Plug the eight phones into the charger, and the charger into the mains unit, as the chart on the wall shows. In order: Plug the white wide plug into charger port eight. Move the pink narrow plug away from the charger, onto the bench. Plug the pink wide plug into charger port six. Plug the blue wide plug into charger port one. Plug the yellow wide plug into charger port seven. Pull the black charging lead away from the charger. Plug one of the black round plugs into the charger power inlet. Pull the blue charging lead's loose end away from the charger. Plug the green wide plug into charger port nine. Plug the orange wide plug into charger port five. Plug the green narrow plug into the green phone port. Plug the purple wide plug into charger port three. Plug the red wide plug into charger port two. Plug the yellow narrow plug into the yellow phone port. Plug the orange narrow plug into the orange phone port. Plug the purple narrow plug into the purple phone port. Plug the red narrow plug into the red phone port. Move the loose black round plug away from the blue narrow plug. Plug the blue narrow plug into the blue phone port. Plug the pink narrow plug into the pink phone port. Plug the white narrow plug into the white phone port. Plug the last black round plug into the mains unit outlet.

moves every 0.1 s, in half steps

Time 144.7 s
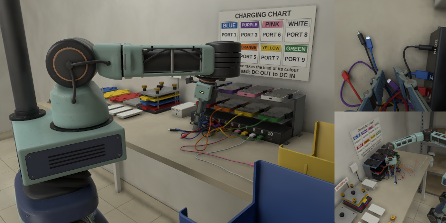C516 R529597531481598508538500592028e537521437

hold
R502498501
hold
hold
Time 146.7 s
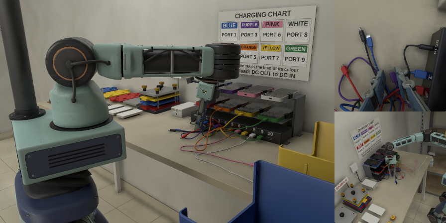C516 R530597530480598507532500595025e537522438

R503502499501500498490
R500502500500500500490
R499500502500500500493
R499500502500500500493
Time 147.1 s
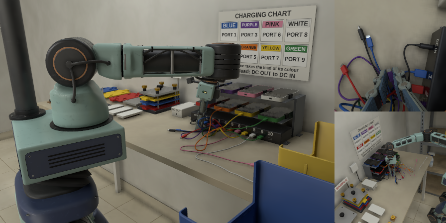C516 R531597530480598507532500595012e537522438

R500500500500500500494
R500502500500500500494
R500500500500500500494
hold
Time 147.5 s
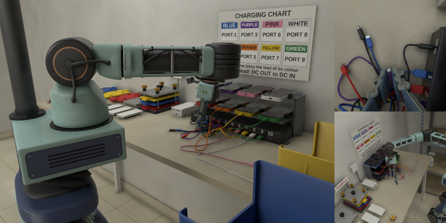C516 R531597530480598507532500595011e537522438

hold
R487496505500504500500
R474492510500508500500
R468490514500512500500
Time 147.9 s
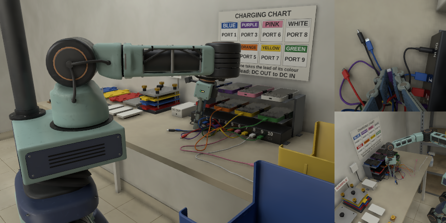C516 R529597531481598507534500594011e537521438

R467490516500514500500
R464492521501516503500
R462494527502518505500e497502512
R460496531502522505500e496508514
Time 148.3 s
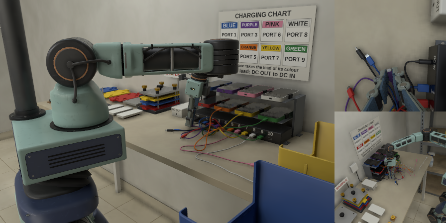C516 R520595536480598510546500589011e536520441

R460496531503522503500e496504514
R462496531503518503500e495502517
R462500531502514501500e492500527
R465502535502512501500e491502531
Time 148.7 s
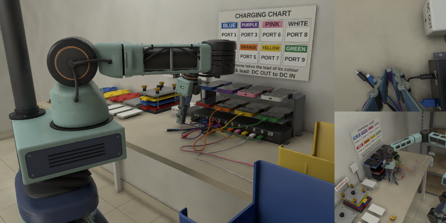C516 R512594542481597514559500581011e535520445

R465502535502510501500e490500533
R470502533502508501500e490498528
R473506527500508500500e490502528
R484512517e494506515
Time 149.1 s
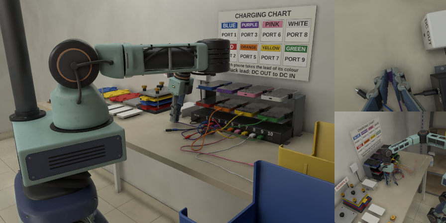C516 R505595549482597516564500577011e533520452

R490518507500502500510e497510507
R497510503502500501509e499506502
Re500506500
hold
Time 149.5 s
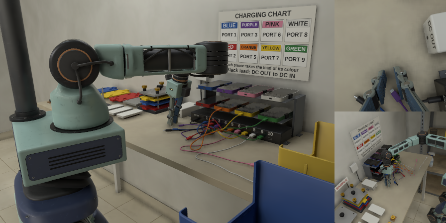C516 R504597550482597516565500576020e532522453

R503498499
R503490499
R501478498
R505468493501500503500
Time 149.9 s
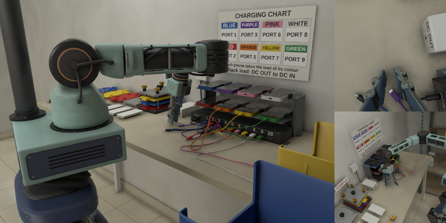C516 R504595550482597516565500576020e532520452

R511464490503500503500
R512470488505500504500
R510480491504500506500e508504477
R506490496e504512486
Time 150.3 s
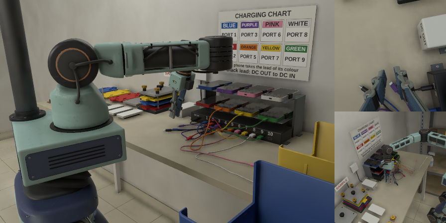C516 R507588548478596519565499576020e534519448

Re503504497
hold
hold
R503500497500496500500
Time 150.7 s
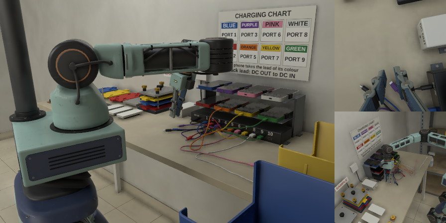C516 R507588548478596519565500576020e534519447

R506502496499490497500
R510502493499482497500
R510500491498476495500
R514500489498474495500
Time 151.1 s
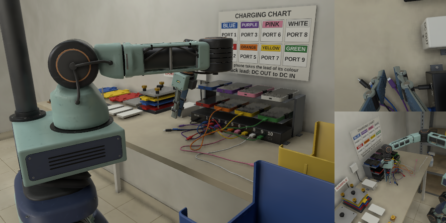C516 R509588546478596515554499584020e534519448

R514502489496472494500
R516502488496470494500e497500512
R515502487496470494500e498502510
R515502487498472495500e499500508
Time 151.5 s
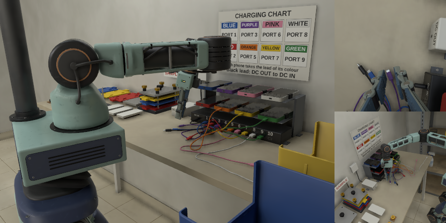C516 R512589544479597508534499594020e533518450

R513500490498474495497e499498508
R510500493497482497497
R506500496499490497500
R503500497499494497500
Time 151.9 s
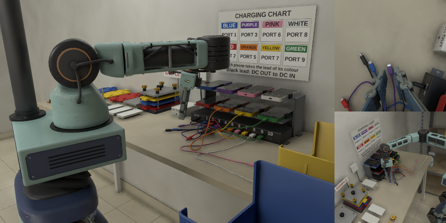C516 R514589542481598504520500598017e533518451

hold
hold
hold
R498512499499502502500
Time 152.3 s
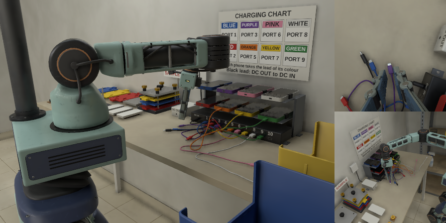C516 R514589542482598504519500598017e533518452

R498526499501504503500
R500532500
R500530500500502500500
R497526501500502500500
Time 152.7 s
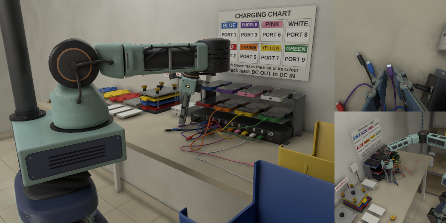C516 R514594542480598504521500598017e533520451

R500524500500502500483
hold
R500504500
hold
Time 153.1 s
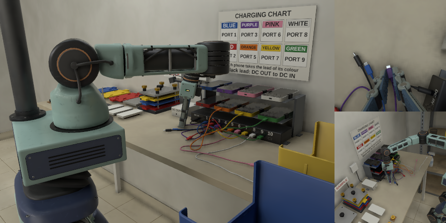C516 R514598542480598504522500598012e533522451

hold
hold
R500496500
R500482500e501496498
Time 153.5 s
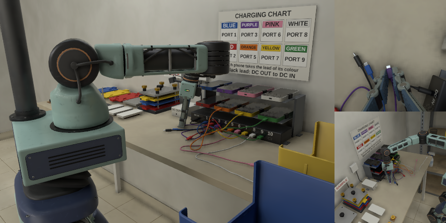C516 R514598542481598504522500598011e533522451

R501468498500502500500e502494496
R504462495500514500500
R506458492501532503500
R511454485501552503500
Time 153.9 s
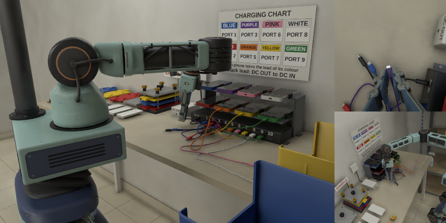C516 R515590541481598507534500594011e534518448

R515450480501566503500e515472452
R518452479501572503500e513474445
R520454480502572505500e510466448
R530452481502574505500e507464449
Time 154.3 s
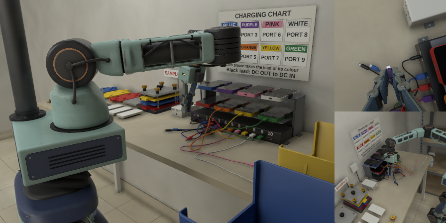C516 R519579536486597518577500564011e537511436

R540450478503574503500e504460451
R545454478502574501500e501462457
R546460481502572501500
R547462482502574501500
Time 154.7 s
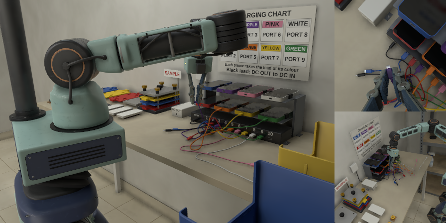C516 R528569532497597525599500512011e537503427

R547464483503574499500e493458477
R551466488503574499500e492464488
R555472494503574499500e491466500
R551480498503570499500e491468511
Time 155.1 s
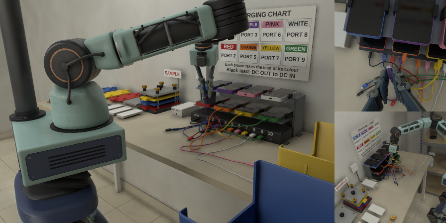C516 R539562529511596524591500458011e536494424

R545486502503562497500e491474520
R535492505502542496500
R524496506501524498500
R520496509
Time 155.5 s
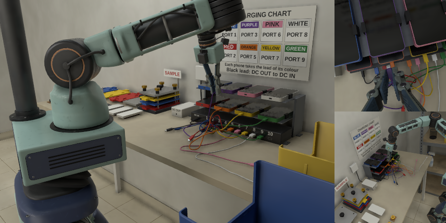C516 R547561530520596520571500430011e534490428

R519496511500502500500
R512498507
hold
R500498500
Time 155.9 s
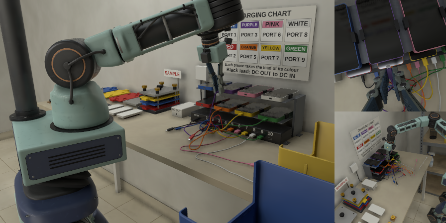C516 R550560532520596520571500429011e534490430

hold
hold
R500500500503500497500
R500500500507500494500
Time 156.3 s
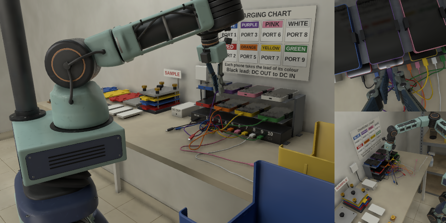C516 R550560532521595521570500429011e534490429

R503500499508500491500
R503500499509500489500
R500502500508500492500
R500502500507500494500
